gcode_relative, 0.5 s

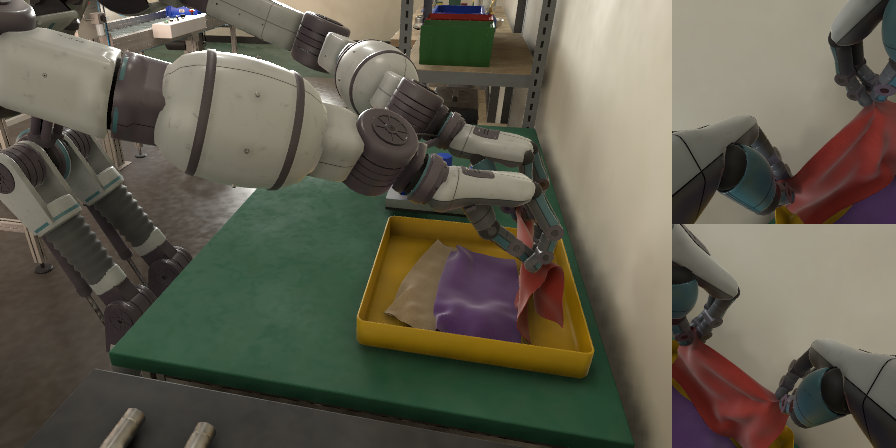R 945 -386 929, 45 0 -89, 88 16 44, 0, tips 21 67 148, 32 80 154, 6 67 151. L 964 -198 914, 46 0 -89, -88 15 -45, 0, tips 21 -47 154, 30 -63 155, 6 -60 154. Base. Camera 840 -1034 1303, -20 86 -47, 97 23 0

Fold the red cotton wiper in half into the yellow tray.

T1 G91 G1 X-20.5 Y-0.1 Z-15.6 A0.1 B-0.4 C0.0 S0.0
T2 G91 G1 X-13.6 Y0.3 Z-22.0 A0.0 B0.0 C-0.5 S0.0
